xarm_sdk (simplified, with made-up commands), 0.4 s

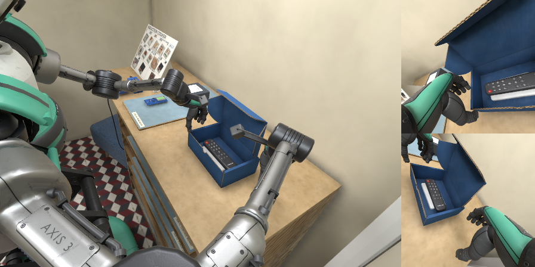R 556 -314 934, 0 1 -100, 83 55 0, 75, tips 15 2 124, 21 91 125, 4 92 125, -13 92 121, -27 92 108. L 524 -8 912, 2 0 -100, -94 -34 -2, 54, tips 15 -12 124, 21 -81 126, 4 -81 126, -13 -82 122, -27 -83 109. Base. Camera 163 -534 1366, 47 64 -61, 84 -54 7
right.set_servo_cartesian([555.6, -313.5, 934.1, 179.8, -0.5, 123.6])
right.set_gripper_position(662)
right.move_thumb(14.8, 1.8, 124.3)
right.move_index(21.4, 91.4, 125.4)
right.move_middle(3.8, 91.8, 125.3)
right.move_ring(-12.5, 91.8, 121.3)
right.move_little(-27.3, 92.1, 108.2)
left.set_servo_cartesian([523.9, -8.4, 912.1, -179.0, -0.1, -70.3])
left.set_gripper_position(474)
left.move_thumb(14.8, -12.3, 124.5)
left.move_index(21.0, -80.8, 125.6)
left.move_middle(3.7, -80.8, 125.5)
left.move_ring(-12.6, -81.5, 121.8)
left.move_little(-27.4, -83.0, 109.2)
base.move(0.0, 0.0, 0.0)

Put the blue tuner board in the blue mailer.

right.set_servo_cartesian([555.3, -311.3, 935.2, 179.8, -0.3, 123.5])
right.set_gripper_position(665)
right.move_thumb(14.9, 2.2, 124.3)
right.move_index(21.3, 91.6, 125.4)
right.move_middle(3.9, 91.5, 125.3)
right.move_ring(-12.4, 91.4, 121.3)
right.move_little(-27.6, 93.8, 108.4)
left.set_servo_cartesian([523.6, -6.1, 912.4, -179.1, -0.3, -70.3])
left.move_thumb(14.8, -11.6, 124.5)
left.move_index(20.9, -80.1, 125.6)
left.move_middle(3.7, -80.6, 125.5)
left.move_ring(-12.6, -81.7, 121.8)
left.move_little(-27.4, -83.2, 109.2)
base.move(1.1, -9.8, 1.6)
